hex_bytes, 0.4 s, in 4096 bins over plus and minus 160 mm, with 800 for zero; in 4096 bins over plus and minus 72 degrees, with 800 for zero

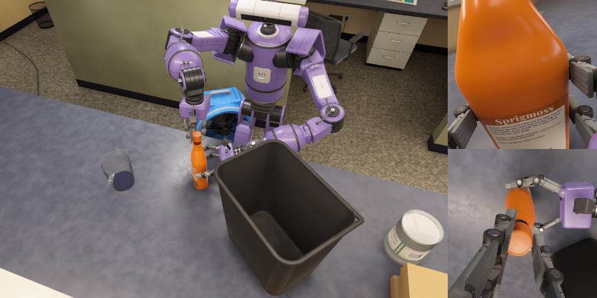R -100 829 844, 0 100 0, 98 0 -22, 28. L -111 1013 845, -96 26 -10, -11 0 99, 97. Camera 1124, 0 73 68, 100 0 0

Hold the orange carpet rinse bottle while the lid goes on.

7F97FE8C5800800800FF08007FF7FF800800800515
